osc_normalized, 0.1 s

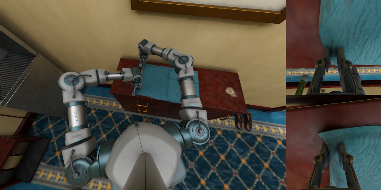R 645 -184 861, 0 -1 -100, -48 -88 0, 19. L 428 -67 862, 0 0 -100, -49 -87 0, 14. Base. Head -16 68. Camera 93 -17 1577, 36 -10 -93, -28 -96 0

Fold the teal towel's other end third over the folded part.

[-0.008, -0.012, 0.051, 0.000, 0.000, 0.000, 0.76, -0.007, -0.013, 0.053, 0.002, -0.003, 0.005, 0.85, 0.000, 0.000, 0.000, 0.000, 0.000]
